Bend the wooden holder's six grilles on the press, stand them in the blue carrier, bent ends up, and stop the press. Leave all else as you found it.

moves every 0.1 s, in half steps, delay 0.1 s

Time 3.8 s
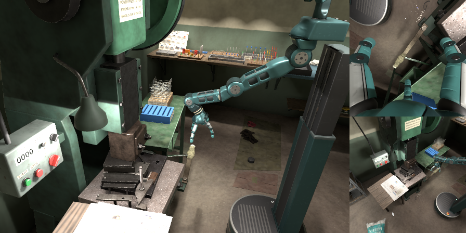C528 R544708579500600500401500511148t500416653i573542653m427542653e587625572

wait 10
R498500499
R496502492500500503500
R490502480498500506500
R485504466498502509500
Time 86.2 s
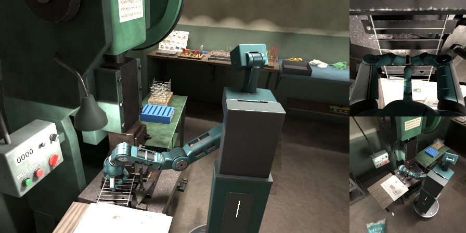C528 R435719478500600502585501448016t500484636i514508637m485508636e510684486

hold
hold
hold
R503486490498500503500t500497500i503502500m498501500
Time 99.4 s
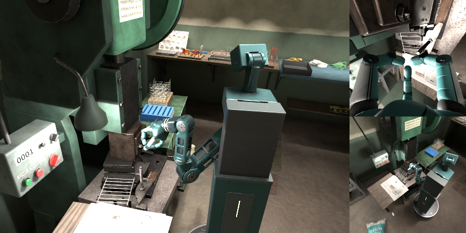C528 R470671487444583499564543436015t500484637i514508637m486508637e521696479

R421554426494484475500
R423562440496490475500
R425568457501494476500
R429572472505496476500
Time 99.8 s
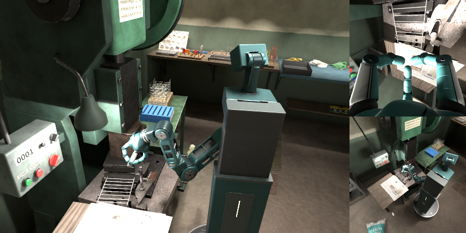C528 R454681470461591489578527444015t500484637i514508637m486508637e518692479

R434580495507498478500
R440586517508498476500
R446590542508500473500
R453592560508500473500
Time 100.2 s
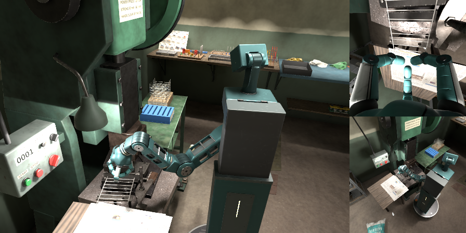C528 R440698467479598493584515447015t500484637i514508637m486508637e514687480

R463590570508500476500
R473582570506500479500
R485564554
R495546536501500496500
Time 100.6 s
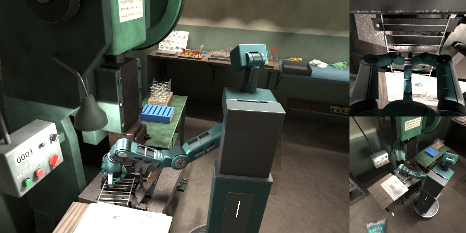C528 R433717480498600498586501448015t500484637i514508637m486508637e509682488

R500532520
R501522508
R500516503
R499510502
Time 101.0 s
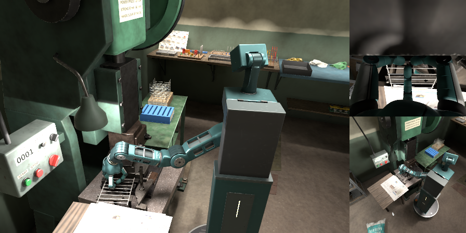C528 R432724485500600499586499449015t500484637i514508637m486508637e509684491

hold
hold
hold
hold
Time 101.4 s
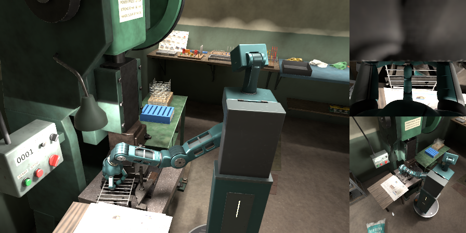C528 R432725485500600499586499448015t500484637i514508637m487508636e509684491

Rt500502500i498499500m501500501
Rt500505500i495497500m504498501
Rt500505500
Rt500505499i495497499m504498500
